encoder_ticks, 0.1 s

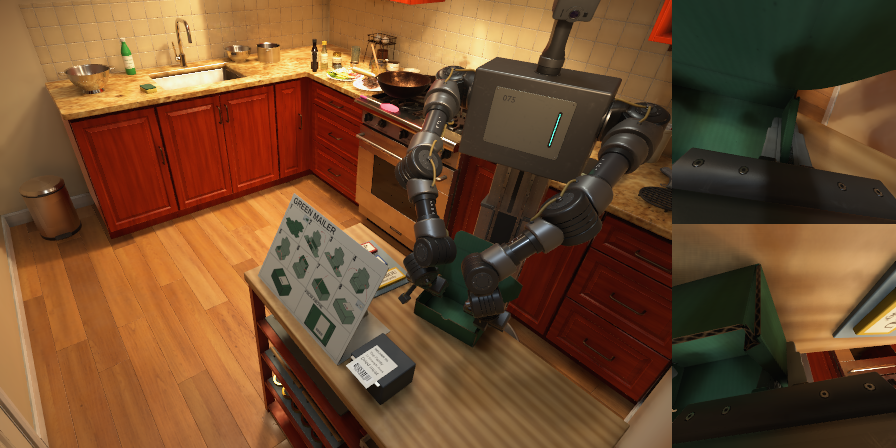R joints 73 -8 -126 44 -73 41 145, 440 -66 32, -57 3 -82, -6 -100 0, 9. L joints 75 -5 -132 47 -71 42 139, 453 114 27, -55 3 -83, 5 100 0, 9. Torso joints 862. Base. Camera 1358 215 924, -66 -47 -58, -59 81 3
2881,1954,613,2547,1212,2516,3703,9,2901,1986,546,2579,1240,2527,3633,9,862,0,0,2048

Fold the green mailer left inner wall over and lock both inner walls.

2882,1952,609,2544,1212,2523,3699,8,2895,1975,526,2560,1238,2554,3621,8,861,0,0,2048
